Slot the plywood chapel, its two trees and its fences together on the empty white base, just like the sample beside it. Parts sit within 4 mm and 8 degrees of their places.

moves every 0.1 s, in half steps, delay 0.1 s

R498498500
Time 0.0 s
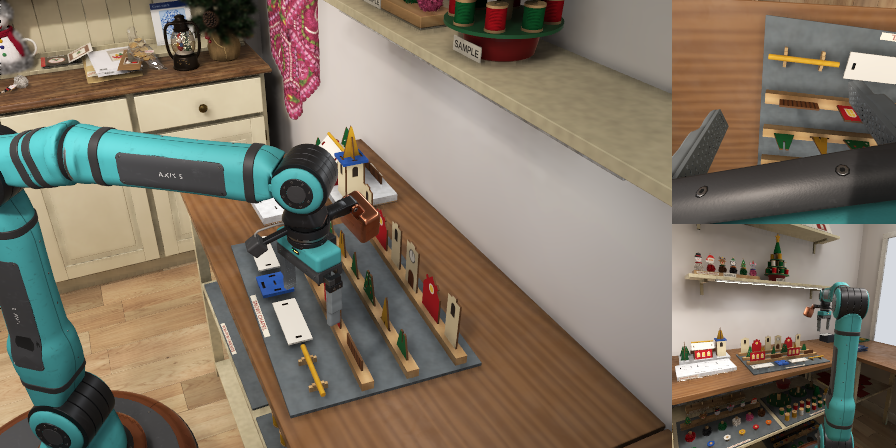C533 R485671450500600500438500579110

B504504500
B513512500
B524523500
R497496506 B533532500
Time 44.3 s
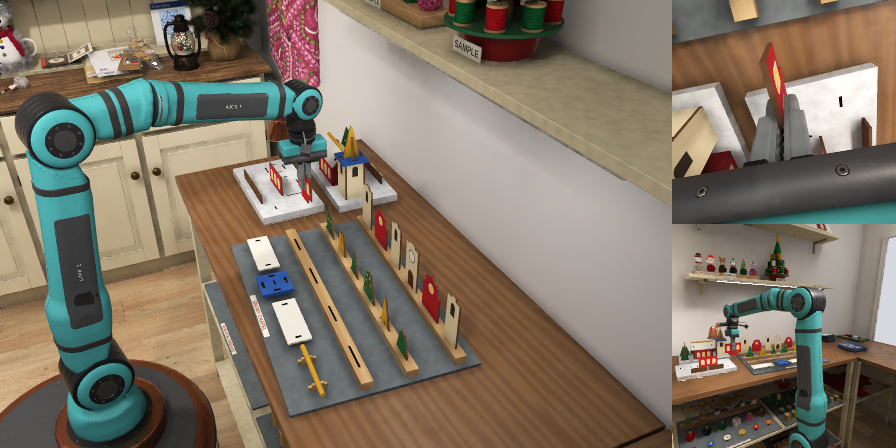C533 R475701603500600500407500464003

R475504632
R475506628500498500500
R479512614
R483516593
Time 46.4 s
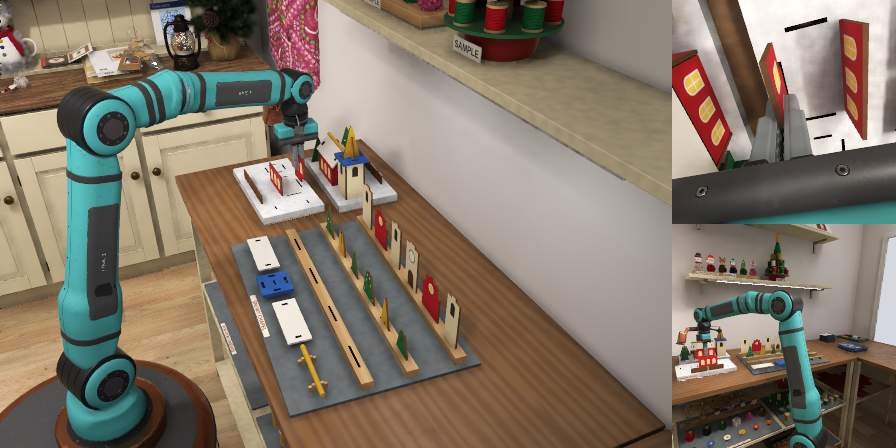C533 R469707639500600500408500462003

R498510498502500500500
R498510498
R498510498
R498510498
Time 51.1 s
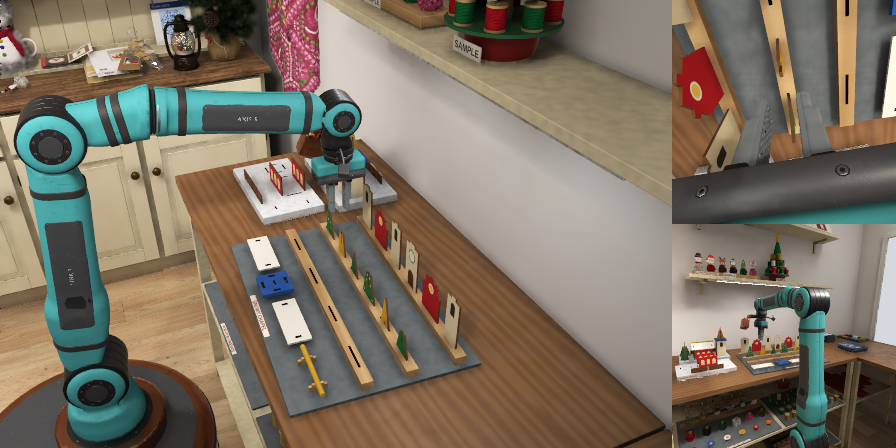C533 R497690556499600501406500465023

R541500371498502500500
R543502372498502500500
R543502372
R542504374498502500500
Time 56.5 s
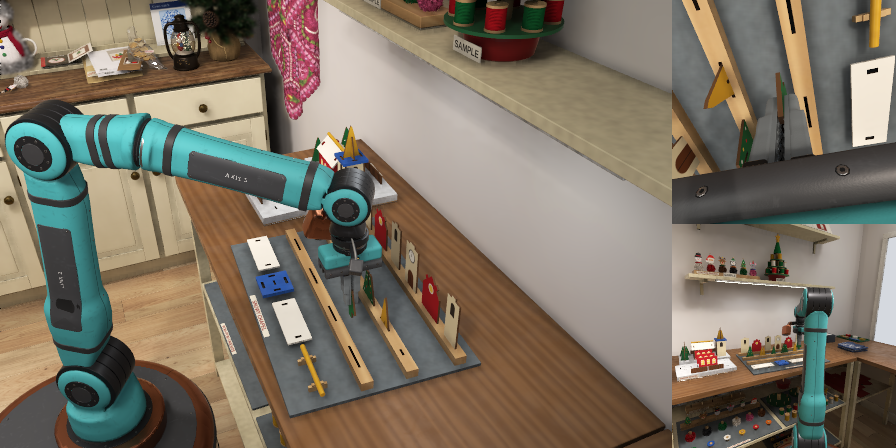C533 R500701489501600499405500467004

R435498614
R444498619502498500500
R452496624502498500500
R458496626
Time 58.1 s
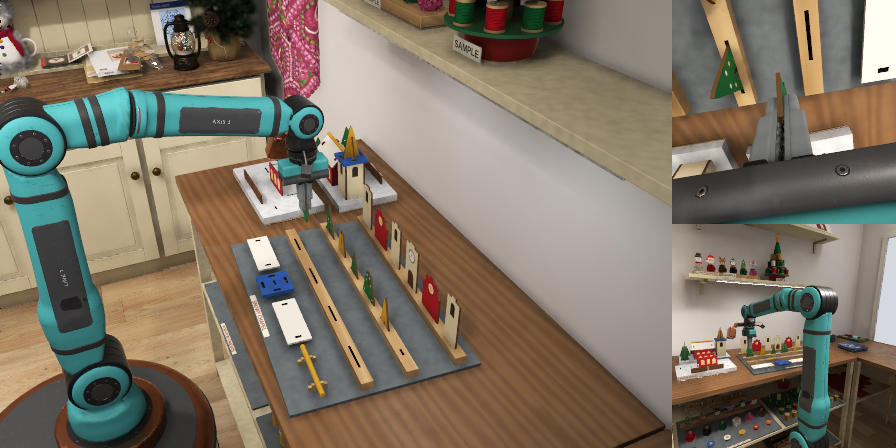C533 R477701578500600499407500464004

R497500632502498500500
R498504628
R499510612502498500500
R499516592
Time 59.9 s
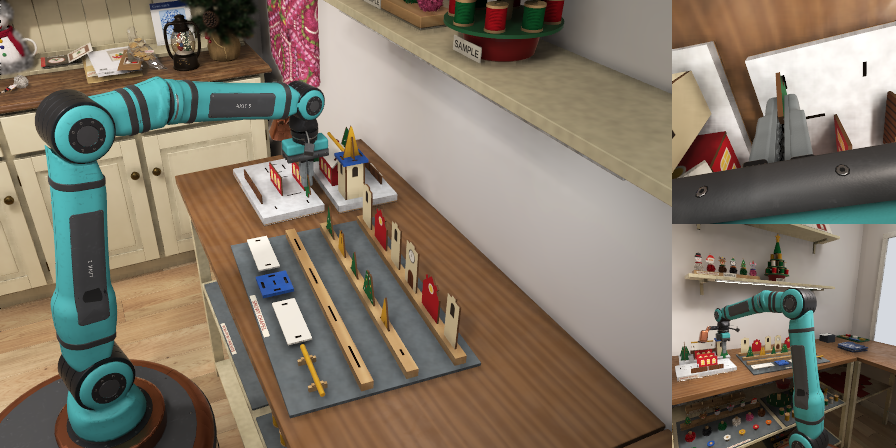C533 R476706614500600500408500462004

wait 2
R498500498
R498504498
R498508498
R498510498
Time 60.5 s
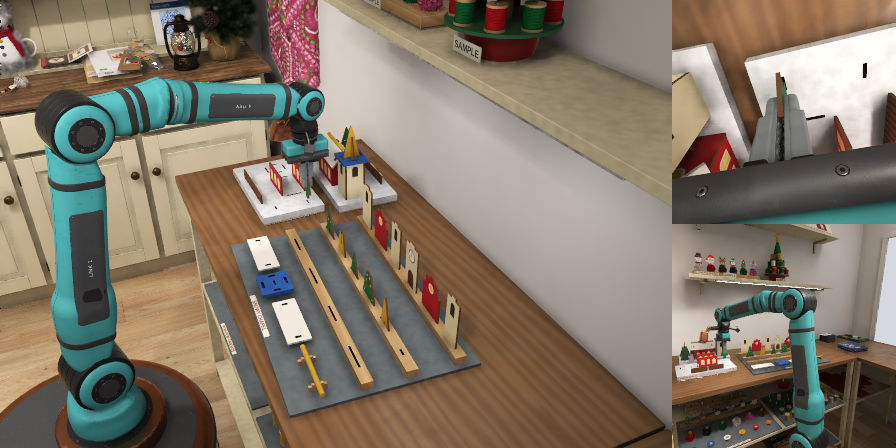C533 R476707613500600500408500462004

R498512500
R498512500
R498512500
R498512498
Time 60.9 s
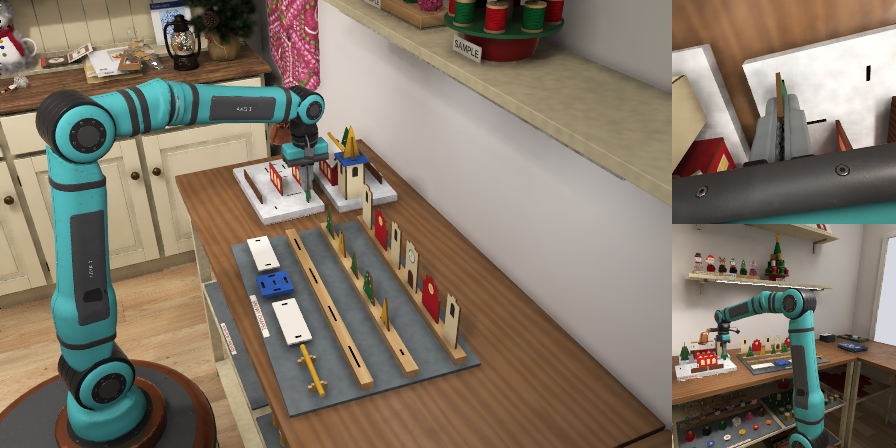C533 R476709613500600500408500462004

R498510498
R500510498
R498510498
R498512500
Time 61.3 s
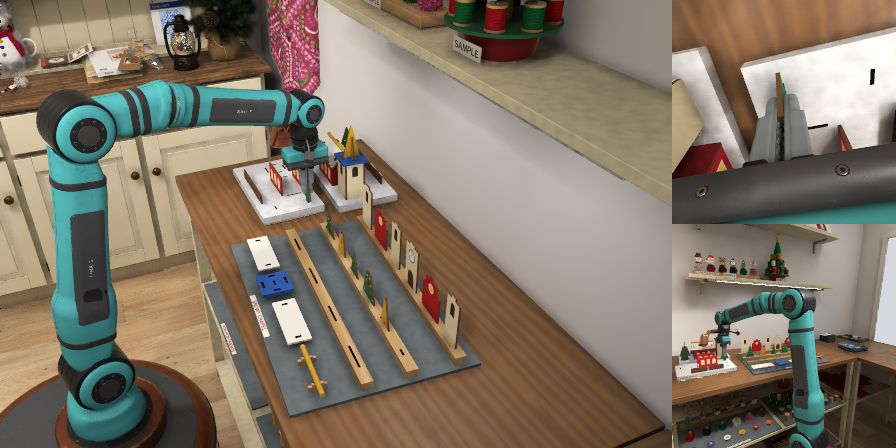C533 R476712613500600500408500462004

R498512500
R498512500
R498508498
hold
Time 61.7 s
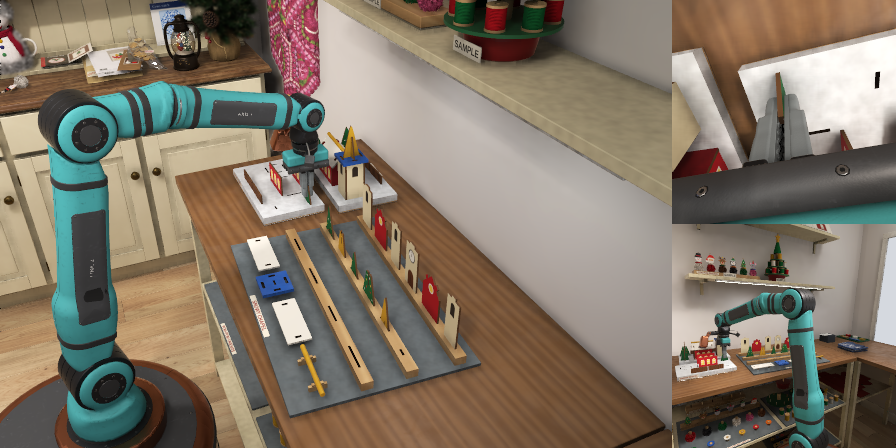C533 R476714613500600500408500462004

hold
R498498498500500500514
hold
hold
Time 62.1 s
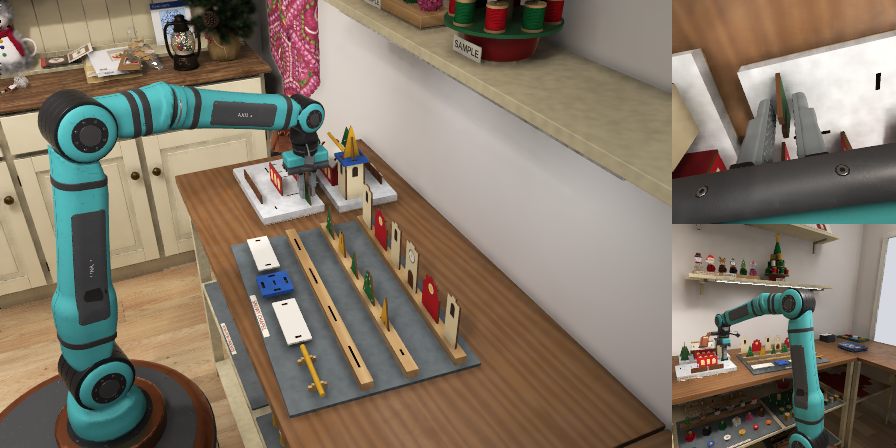C533 R476715613500600501408500462018

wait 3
R498482500
R500464500
R500446498
R501436492
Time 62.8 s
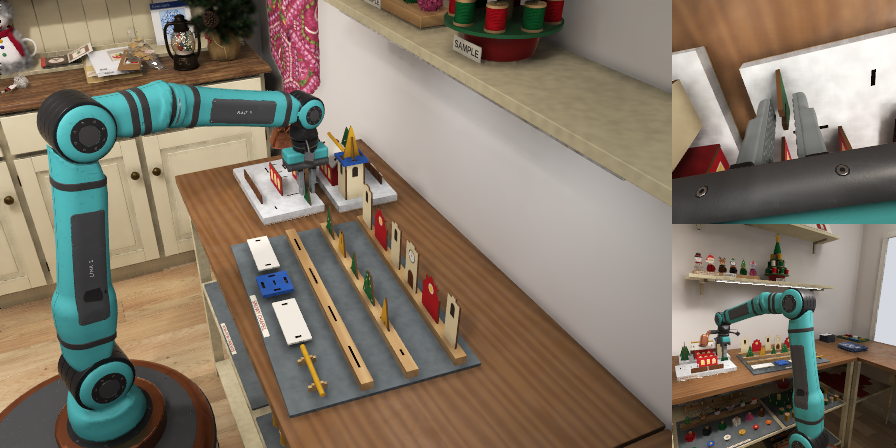C533 R476711613500600500408500462018

R509434471500502500500
R517438445500502500503
R528442416500502500500
R534446397500502500500
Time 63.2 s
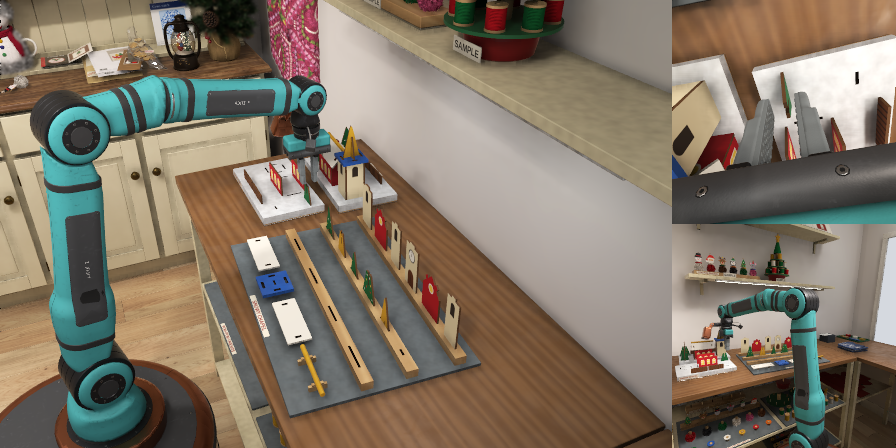C533 R478700607500600501407500462021

R539450385500504500500
R542456379
R544464378
R544472376498504498503
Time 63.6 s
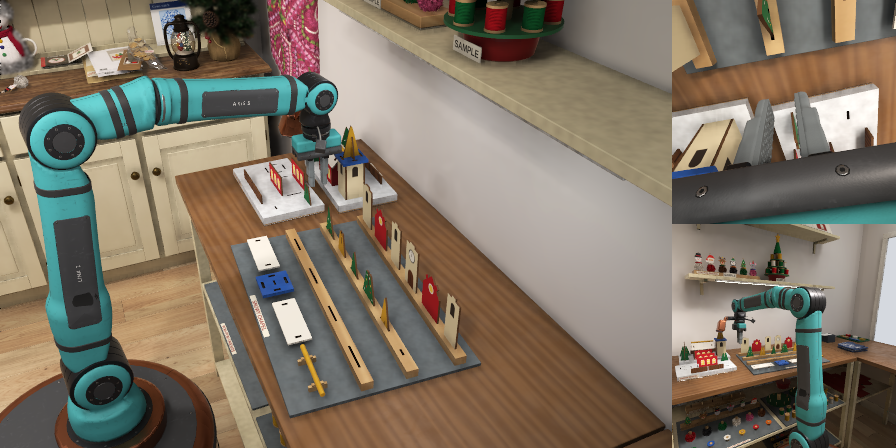C533 R485692588499600501407500464021

R544482374
R542490374
R542498374498502500500
R542508374498504500500
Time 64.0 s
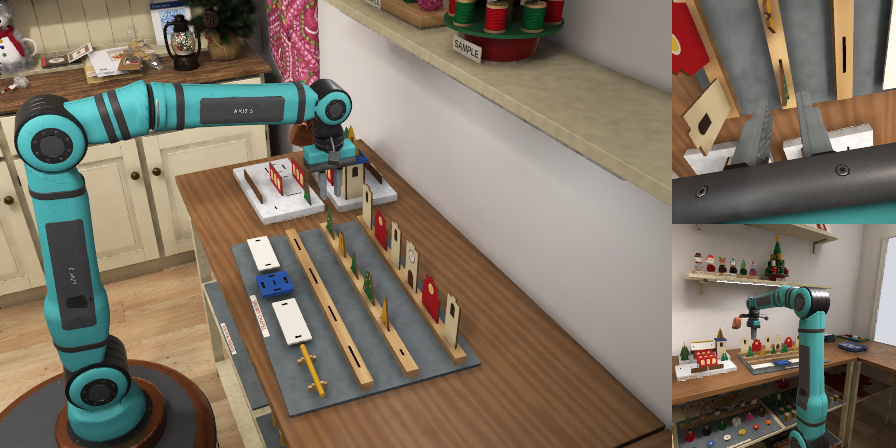C533 R493689565500600501406500465024

R544516374
R542524377498504498500
R539532387
R534538403
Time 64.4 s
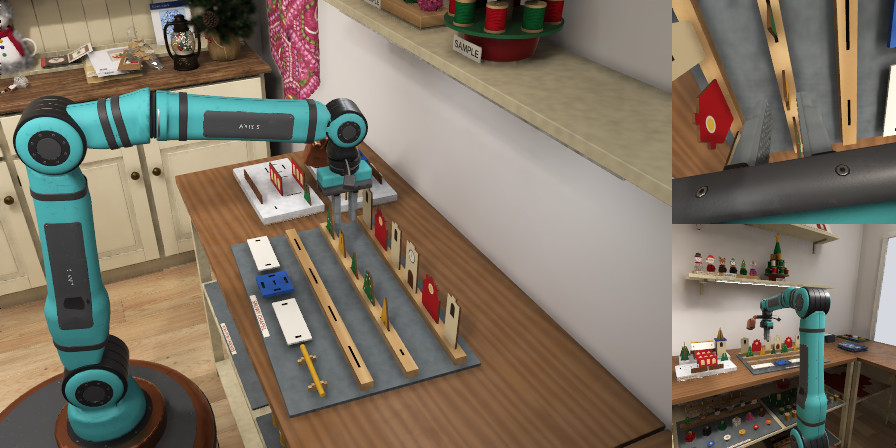C533 R500692546500600501406500467024

R523538432498502500500
R512536463
R501522486
hold
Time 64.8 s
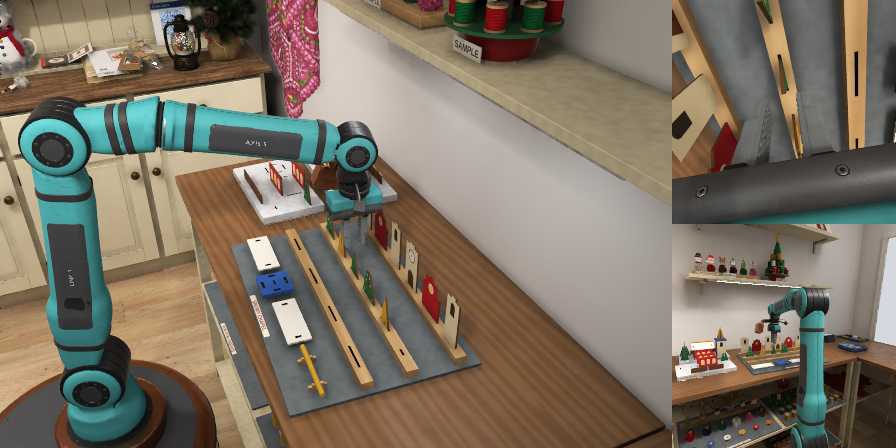C533 R505699533500600501405500468024

R498500500
hold
hold
hold
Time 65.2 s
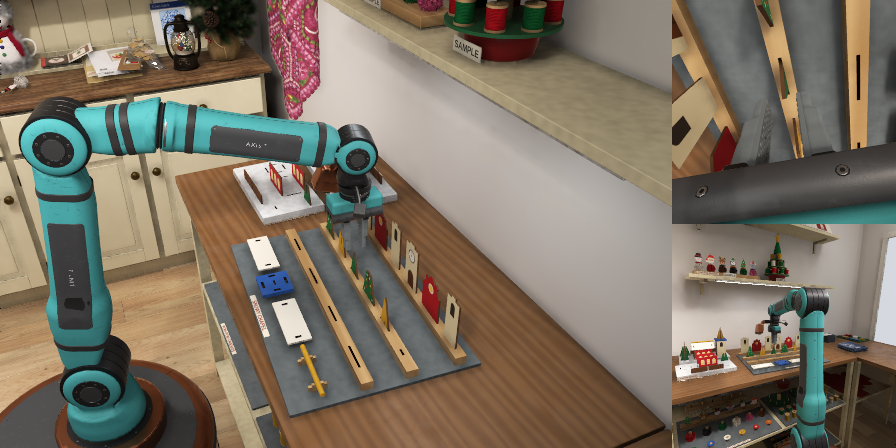C533 R505700532500600500405500468024

hold
R496498502
hold
R496496502
R496496502
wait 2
R498508500
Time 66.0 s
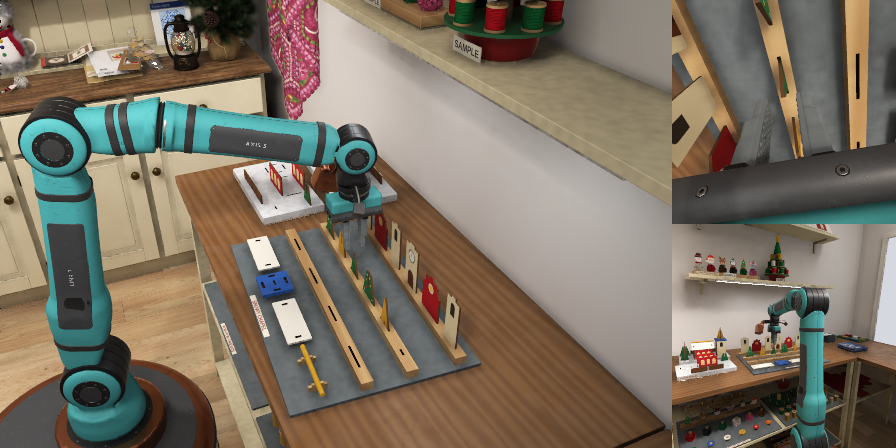C533 R505700532500600500405500468024

R498520500
R498534500
R498542500
R498540500
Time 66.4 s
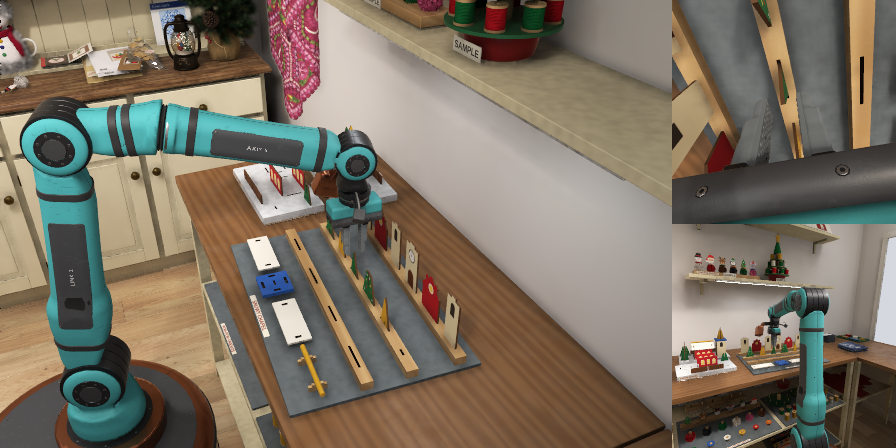C533 R505704532500600500405500468024

R498532502
R498516502
hold
hold
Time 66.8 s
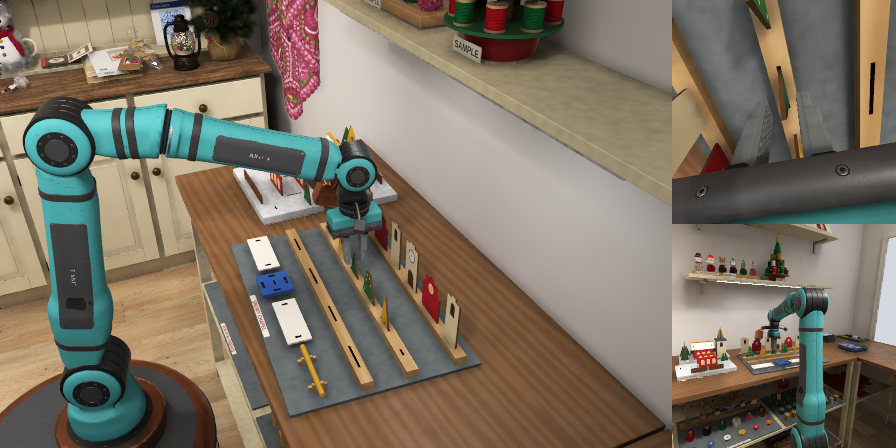C533 R505710533500600500405500468024

R498498500500502500476
hold
R498498500500500500500
hold
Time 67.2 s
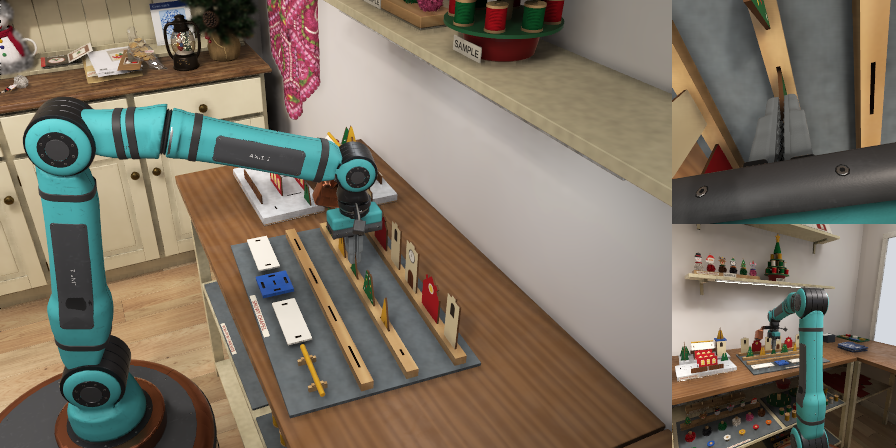C533 R505710533500600500405500469003

hold
hold
R496482500
R496466502
R486454503500496500500
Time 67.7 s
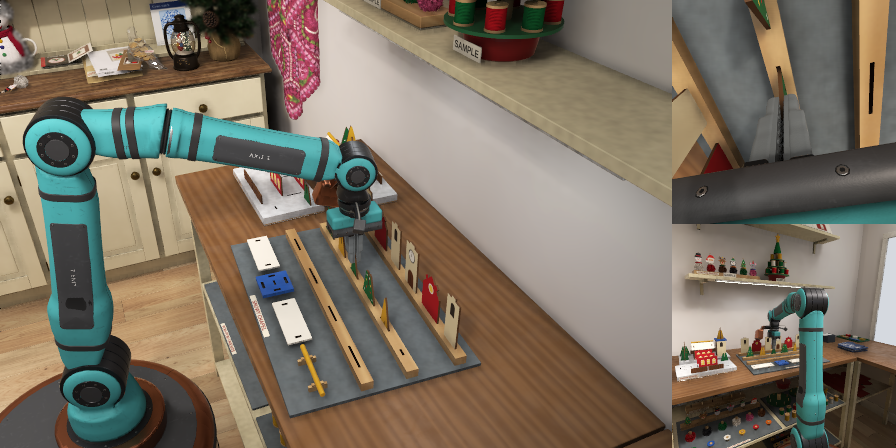C533 R505709532500600500405500469003

R471450507500492500500
R438454516500480500500
R409460527500470500500
R392472536500462500500
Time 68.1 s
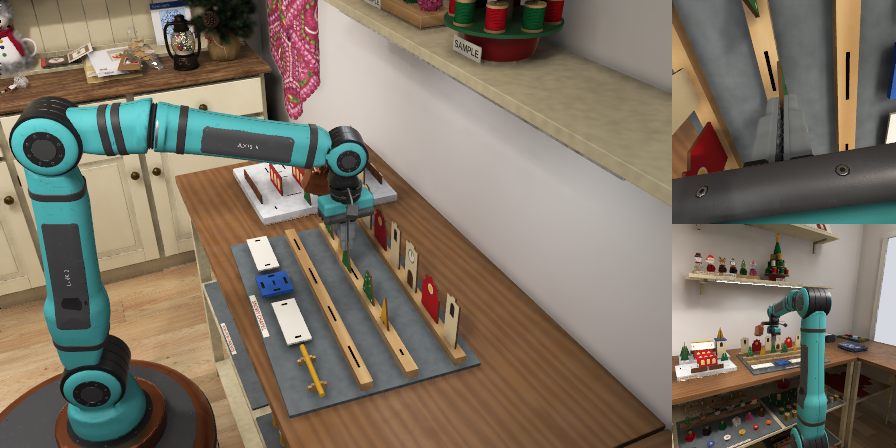C533 R499701534500600500408500461003

R387478543500458500500
R401480549500456502500
R416482558500456502500
R437482566500456502500
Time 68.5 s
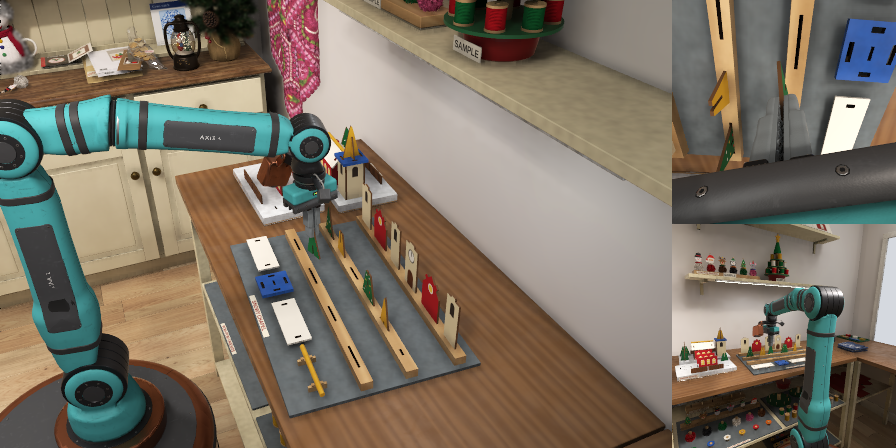C533 R480697542500600500421500439003

R453482572500456500500
R465482575502454500500
R472482578502454500500
R480480580502454500500
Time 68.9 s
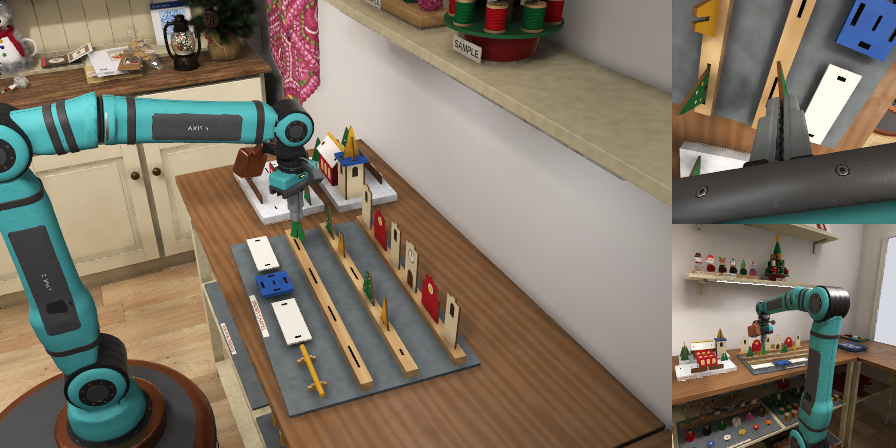C533 R472694555500600500441500420003

R488480583500456500500
R494482586500456500500
R496482586500456500500
R499482588502454500500
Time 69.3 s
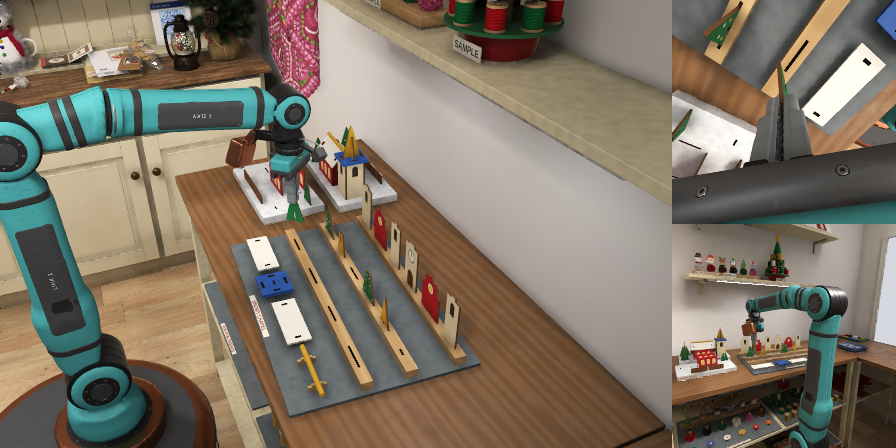C533 R470691570500600500465500406003

R501482589502454500500
R507482589502454500500
R509482591500456500500
R511482592500456500500
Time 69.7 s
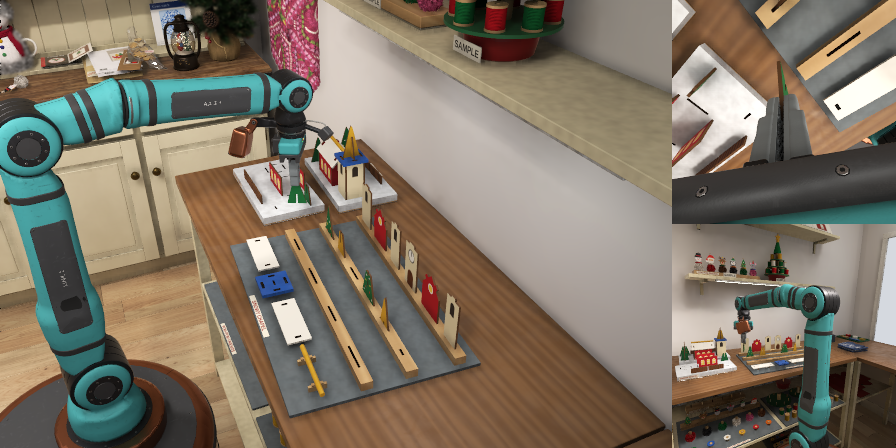C533 R471688586500600500493500400003

R513482594500456500500
R515484592502454500500
R516488588502456500500
R513496578500462500500
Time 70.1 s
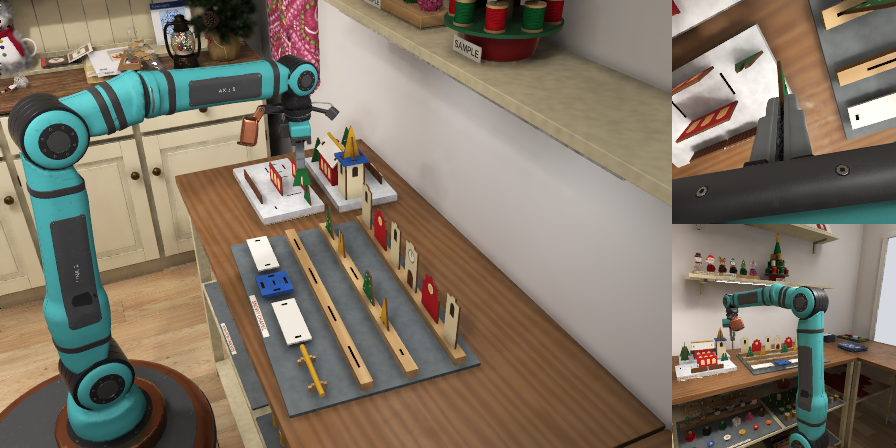C533 R474686602500600500520500402003

R510504563500468500500
R506516541500480500500
R502522520502490500500
R499518506
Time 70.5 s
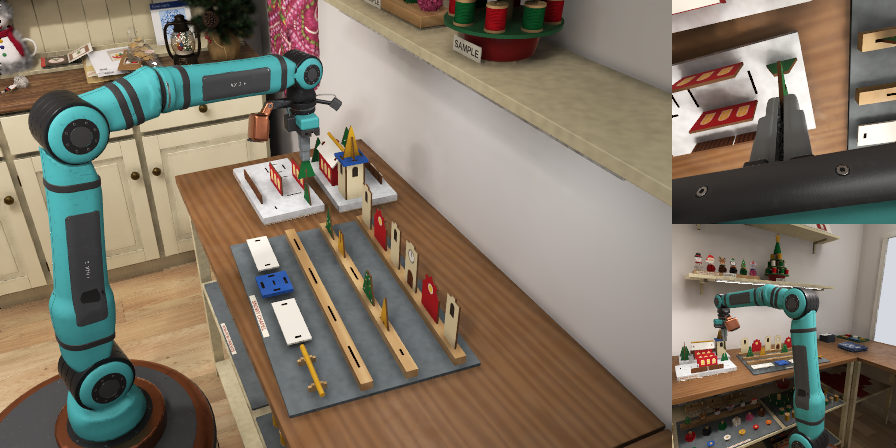C533 R476687613500600499537500407003

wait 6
R500498498
hold
hold
hold
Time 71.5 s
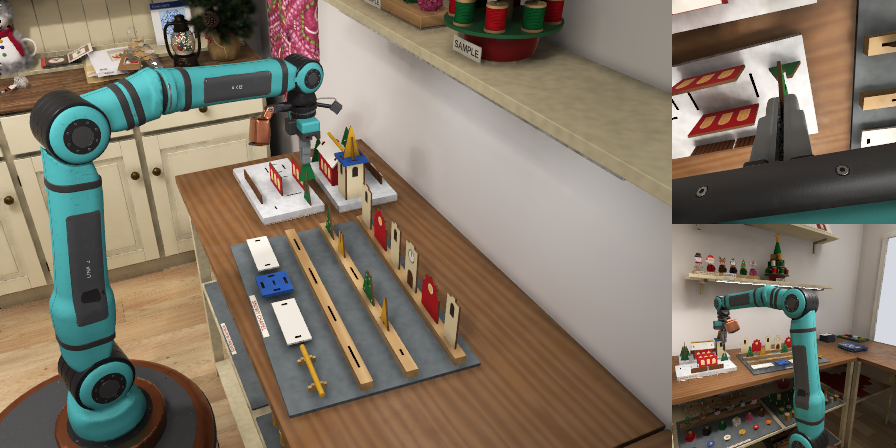C533 R476689613500600500538500407003

R498498498
R498502498
R498506498498498502500
R498510500
R498512500
R498510500
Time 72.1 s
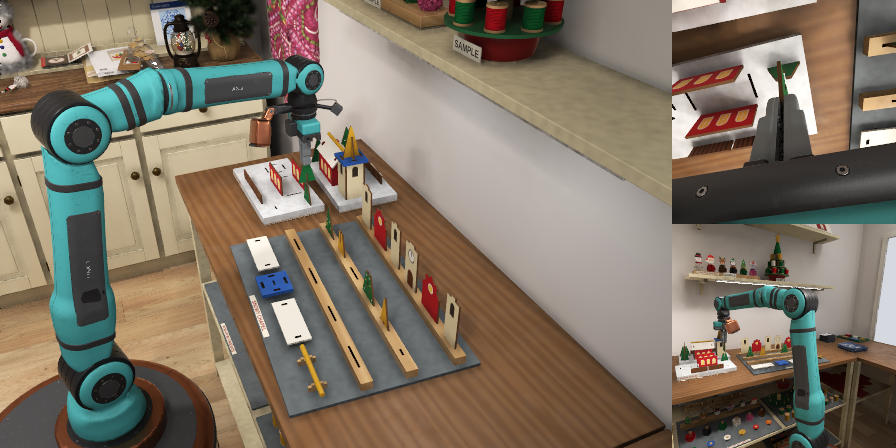C533 R476691613499600499539500408003

R498510498
R498510498
R498512498
R498510500
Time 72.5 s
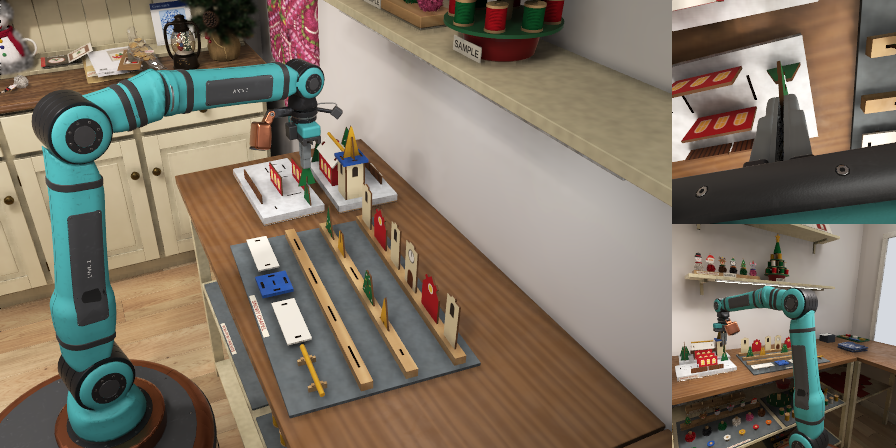C533 R476693613499600499539500408003

R498510500
R498512500
R498512498
R498512498
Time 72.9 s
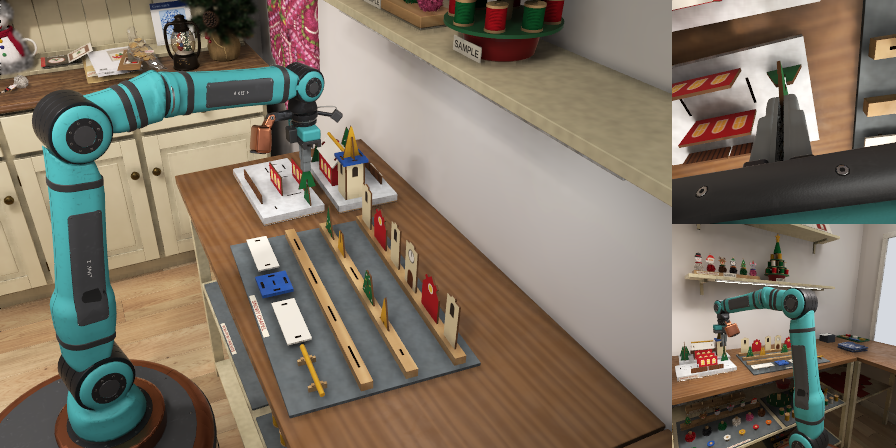C533 R476695613499600499539500408003

R500510498
R500510498
R500510500
R498510500
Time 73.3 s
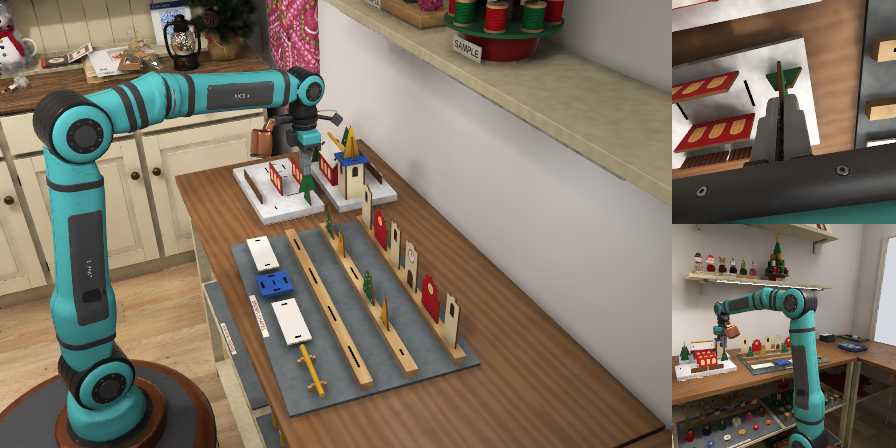C533 R476698613499600499539500408003

R498510500
R498512498
R498512498
R498512498
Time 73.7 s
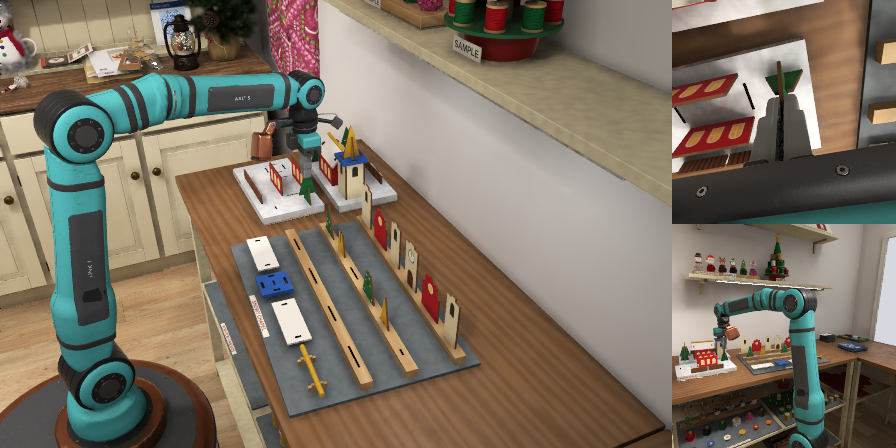C533 R476700613499600499539500408003

R498510498
R498510500
R498510500
R498510500
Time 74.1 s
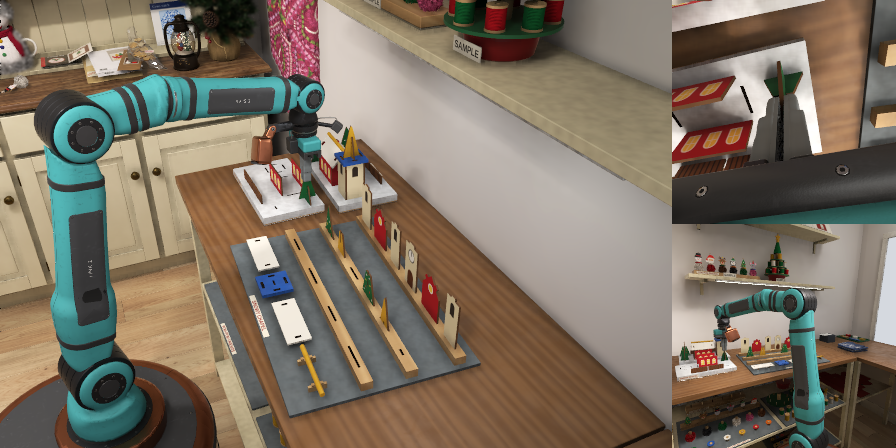C533 R476702613499600499539500408003

R498510498
R498510498
R498510498
hold
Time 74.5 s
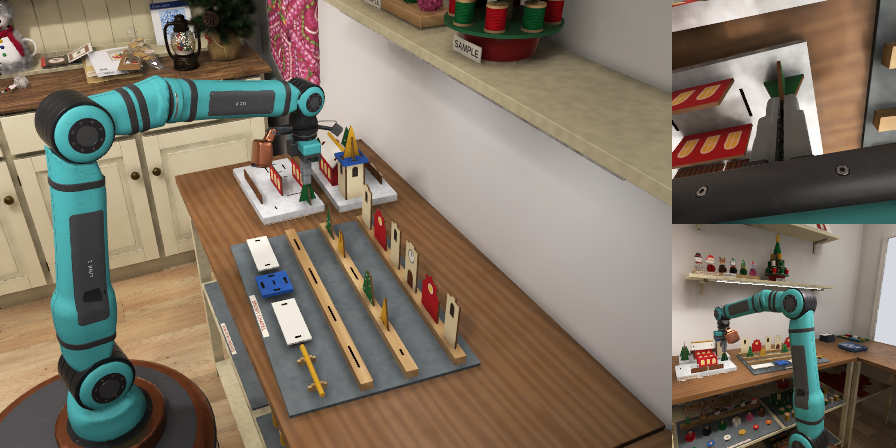C533 R476705613499600499539500408003

R500502500
hold
hold
R498498498
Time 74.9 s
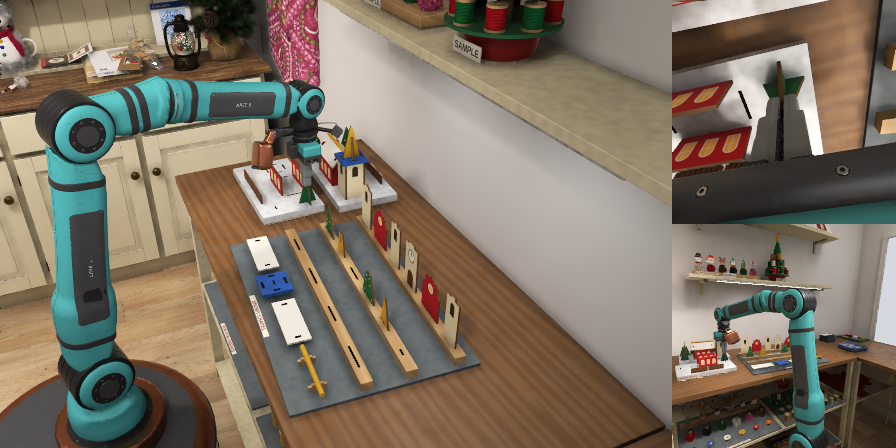C533 R476706613499600499539500408003

R498498498500500500514
hold
hold
hold
